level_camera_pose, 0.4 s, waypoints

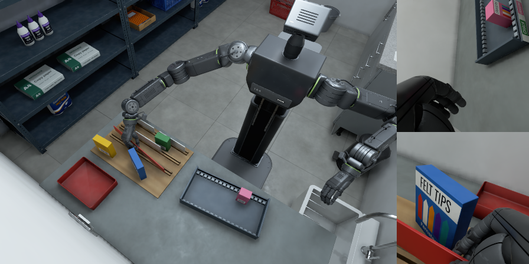R -239 1041 605, 38 89 -24, -53 0 -85, 0, tips 13 31 105, 18 44 106, 3 43 105, -10 41 102, -23 42 92. L 586 905 325, 14 86 -48, 95 2 32, 65, tips 12 0 105, 18 -78 105, 3 -78 106, -10 -78 102, -23 -79 90. Base. Camera 1121, 5 83 56, 100 -6 0
R440760401538589476447500415000t500500500i500500500m500500500r500500500l500500500 L646726331514586452595502532065t500500500i500500500m500500500r500500500l500500500 B500500500

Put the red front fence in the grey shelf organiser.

R455743396539589477449500414000t500512496i499492497m500498499r500499499 Lt500501500
